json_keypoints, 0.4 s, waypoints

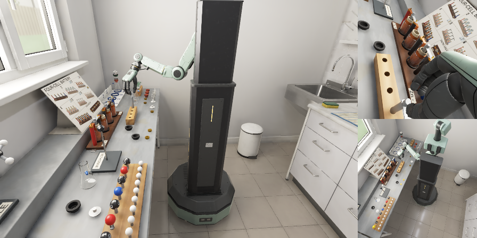R 188 549 180, 1 -1 -100, -77 64 -1, 27, tips 20 33 149, 30 79 150, 8 79 150, -13 48 79. Base. Camera -1231 273 627, 90 -6 -44, -6 -100 1
{"arm": {"points": [187.4, 549.8, 299.7, 206.5, 533.9, 180.0, 170.2, 563.8, 179.5], "thumb": [19.6, 33.2, 148.8], "index": [30.2, 79.4, 150.3], "middle": [8.5, 79.4, 150.1], "ring": [-13.2, 48.5, 79.3]}, "base": [0.0, 0.0, 0.000]}

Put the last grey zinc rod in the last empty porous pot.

{"arm": {"points": [187.7, 550.2, 269.2, 204.7, 534.8, 149.4, 172.6, 563.6, 148.9], "thumb": [19.5, 36.2, 148.8], "index": [30.2, 76.4, 150.3], "middle": [8.4, 77.4, 150.2], "ring": [-13.2, 48.4, 78.9]}, "base": [0.1, 0.0, -0.001]}
